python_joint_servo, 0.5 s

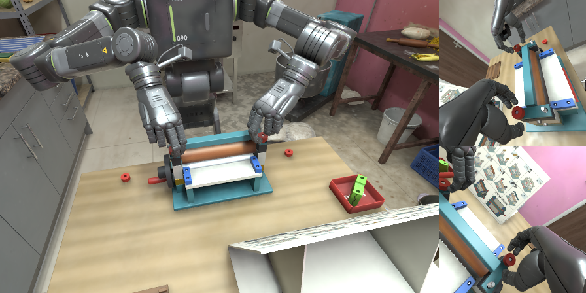R joints 74 40 -68 108 54 -79 48, 510 -122 1064, 0 1 -100, 96 27 0, 34, tips 15 22 124, 24 72 126, 7 71 125, -9 40 65, -21 39 59. L joints 75 37 -65 88 90 -70 -22, 519 101 1064, 1 0 -100, -37 93 0, 34, tips 15 -23 124, 23 -71 125, 6 -72 125, -10 -40 66, -22 -40 59. Torso joints 371. Base. Camera 966 -113 1429, -75 17 -64, 23 97 -1
right.servo_j([1.295, 0.706, -1.188, 1.882, 0.951, -1.375, 0.833])
right.gripper.move(0.034)
right.move_thumb(0.015, 0.022, 0.124)
right.move_index(0.024, 0.072, 0.126)
right.move_middle(0.007, 0.071, 0.125)
right.move_ring(-0.009, 0.040, 0.065)
right.move_little(-0.021, 0.039, 0.059)
left.servo_j([1.302, 0.644, -1.135, 1.540, 1.571, -1.219, -0.391])
left.gripper.move(0.034)
left.move_thumb(0.015, -0.023, 0.124)
left.move_index(0.023, -0.071, 0.125)
left.move_middle(0.006, -0.072, 0.125)
left.move_ring(-0.010, -0.040, 0.066)
left.move_little(-0.022, -0.040, 0.059)
torso.move(0.371)
base.move(0.000, 0.000, 0.000)

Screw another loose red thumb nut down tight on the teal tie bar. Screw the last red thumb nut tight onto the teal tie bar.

right.servo_j([1.242, 0.969, -1.107, 2.041, 1.089, -1.303, 0.666])
right.gripper.move(0.035)
right.move_thumb(0.015, 0.023, 0.124)
right.move_ring(-0.010, 0.040, 0.066)
right.move_little(-0.021, 0.039, 0.060)
left.servo_j([1.254, 0.825, -1.060, 1.658, 1.691, -1.285, -0.519])
left.move_thumb(0.015, -0.022, 0.124)
left.move_middle(0.006, -0.072, 0.126)
left.move_little(-0.021, -0.039, 0.060)
